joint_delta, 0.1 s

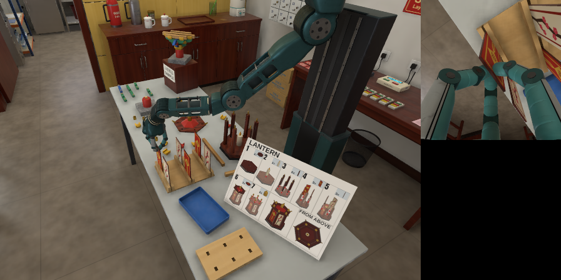R joints 27 37 48 -26 -52 -138, 554 -281 153, 0 0 -100, -51 86 0, 0, tips 0 -7 150, 10 6 152, -5 3 151. Torso joints 842. Base. Camera 746 592 896, -37 -69 -62, -89 45 2

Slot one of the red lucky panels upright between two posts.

R500488575519443468515t500516490i474485481m523486481 B500500500
